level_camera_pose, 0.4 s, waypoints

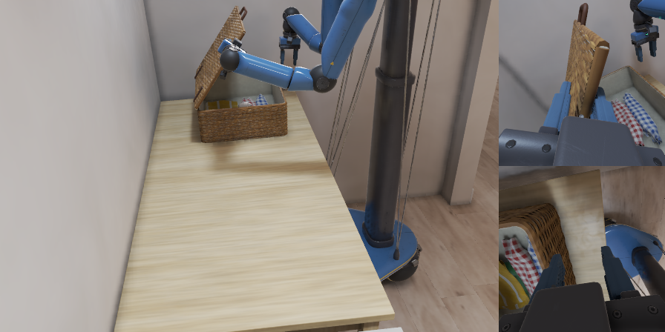R 145 740 2177, -7 100 -1, 99 7 10, 51. L -94 520 1764, 0 8 100, 81 59 -5, 30. Base. Camera 926, -3 52 86, 100 6 0
R536685794493600499599507510051 L477630691500508600581559495030 B500500500

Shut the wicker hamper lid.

L481633692502510599577564492030
